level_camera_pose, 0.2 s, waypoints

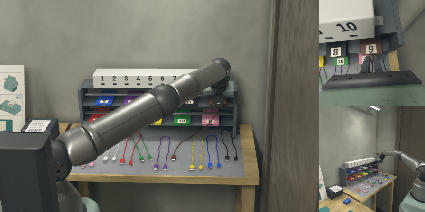R 199 819 1856, 4 84 54, 100 0 -9, 11. Camera 978, -1 40 91, 100 3 0
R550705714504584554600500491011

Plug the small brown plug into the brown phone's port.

R550705714505584554600500491026
